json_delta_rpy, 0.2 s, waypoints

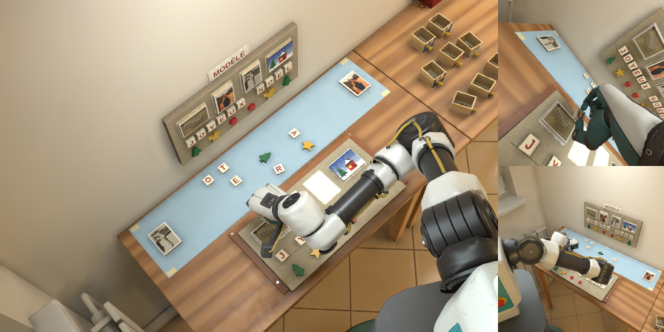R 293 -440 76, -11 -10 -99, 65 -76 1, 10, tips 17 29 107, 18 64 108, 6 45 62, -10 43 56, -22 42 50. Base. Camera 342 76 1298, -2 -48 -88, -98 20 -8

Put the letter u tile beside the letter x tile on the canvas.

{"arm": {"position": {"x": -59.8, "y": 10.4, "z": -8.6}, "rotation": {"roll": -2.0, "pitch": 2.4, "yaw": -10.0}, "grip": 0.00, "thumb": {"thumb_x": 0.1, "thumb_y": 6.6, "thumb_z": -3.7}, "index": {"index_x": 1.3, "index_y": -7.4, "index_z": -3.6}, "middle": {"middle_x": 0.0, "middle_y": -0.4, "middle_z": 0.4}, "ring": {"ring_x": -0.3, "ring_y": -0.6, "ring_z": 0.1}, "little": {"little_x": 0.4, "little_y": 0.0, "little_z": -0.1}}, "base": {"forward": -0.1, "left": -0.1, "turn_left": 0.0}}
